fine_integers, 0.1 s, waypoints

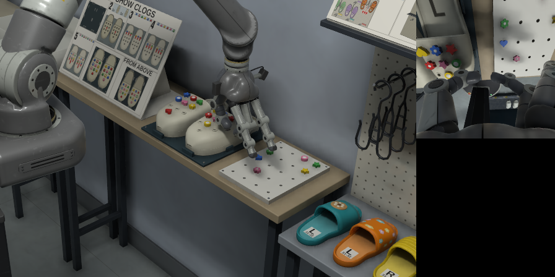R 579 -25 76, 0 0 -100, 2 -100 0, 19, tips 0 -22 158, 30 121 161, 0 20 160, -30 121 161. Camera -350 -1234 941, 50 71 -50, 83 -56 4
57924,-2498,7606,-31399,-336,71,1893,0,-2214,15761,3035,12065,16061,0,2009,15953,-3034,12056,16053

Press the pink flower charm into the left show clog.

58426,-5261,6234,-31387,85,90,1894,0,-2214,15775,3034,12430,15719,0,1996,15937,-3034,12397,15786
